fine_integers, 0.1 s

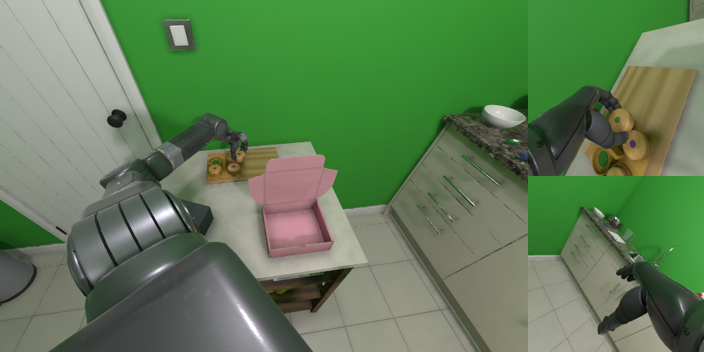R 390 -328 203, 34 0 -94, 94 0 34, 96, tips 15 -12 123, 21 106 124, 4 106 125, -13 107 122, -28 104 102. L 405 646 75, 0 0 -100, -93 -37 0, 43, tips 15 -14 125, 24 -72 126, 7 -72 125, -10 -41 61, -22 -40 55. Base. Head 49 46. Camera 42 63 652, 45 52 -72, 76 -65 0
39010,-32799,20263,20275,20343,3572,9600,1496,-1204,12306,2111,10566,12424,396,10634,12532,-1253,10670,12162,-2814,10437,10222,40465,64630,7491,-26005,17551,-16,4273,1480,-1443,12476,2396,-7223,12558,663,-7210,12515,-1031,-4075,6096,-2161,-4018,5532,0,0,0,8620,8084

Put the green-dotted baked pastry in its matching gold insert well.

38989,-32830,20261,20277,20337,3574,9600,1492,-1200,12307,2113,10562,12425,393,10631,12533,-1256,10666,12164,-2815,10434,10224,36691,68553,7473,-25739,18099,-16,2704,1577,-2031,12377,2298,-6829,12459,662,-6915,12417,-1003,-4065,6107,-2114,-3961,5569,0,-1,-4,8616,8084
